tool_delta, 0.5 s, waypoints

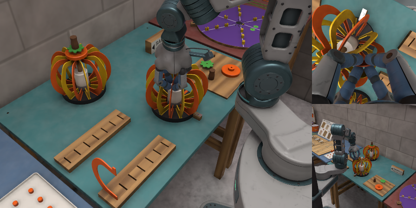R 55 584 716, 4 98 18, -85 12 -51, 11, tips 0 -15 156, 15 0 157, 0 14 157, -15 0 156. Base. Camera 748, 0 69 73, 100 -1 0

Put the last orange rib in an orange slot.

R499499489500500500508t500497501i503500500m500504500r497500501 B500500500
